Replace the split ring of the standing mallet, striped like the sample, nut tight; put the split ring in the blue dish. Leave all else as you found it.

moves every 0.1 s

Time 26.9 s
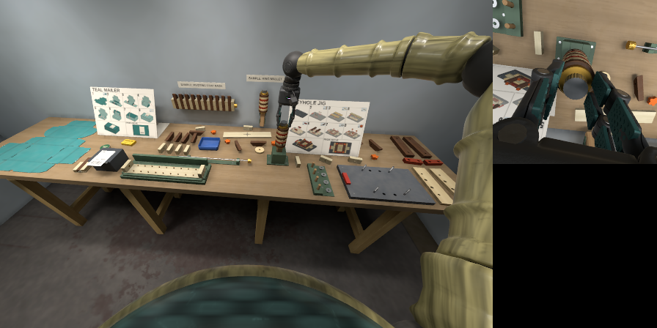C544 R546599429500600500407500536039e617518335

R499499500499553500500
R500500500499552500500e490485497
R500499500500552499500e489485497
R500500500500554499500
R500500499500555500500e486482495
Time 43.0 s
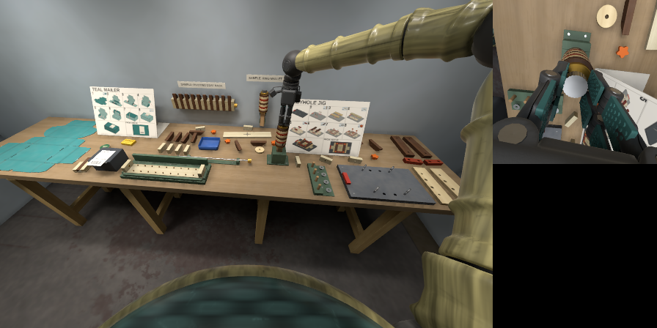C544 R547598429501600500519500598027e609506332

R500499500500447501500e517520505
R499499499500446500500e515519504
R499499499500446500500
R499499499500447500500e511516503
R499499499500447500500
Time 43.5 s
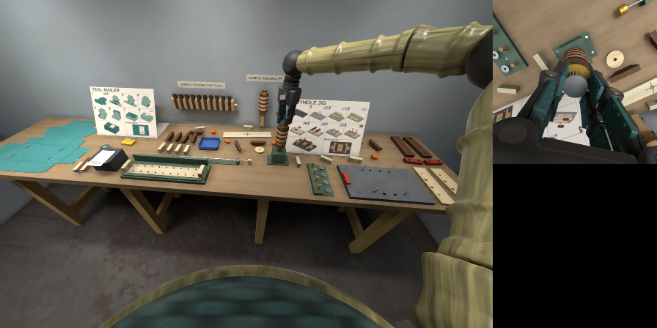C544 R547599429500600501427500568027e617516334

R499499499499446500500e509517504
R499499499499447500500
R500499499500447500500e509516503
R500499499500447500500
R500499499500447500500e506514503
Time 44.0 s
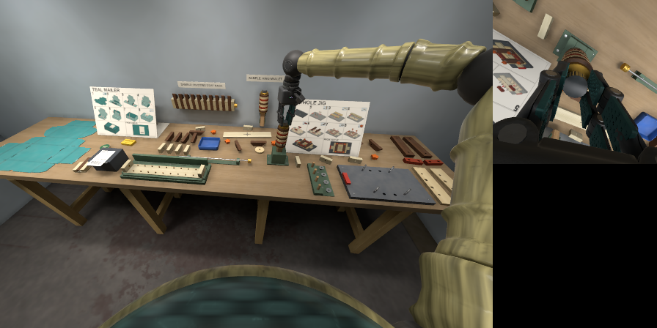C544 R547599429500600501403500474027e621524336

R500499499500448500500
R500498500500448500500e504511503
R500498500499449500500e503512504
R500498499500449500500
R500498499500449500500e504511502
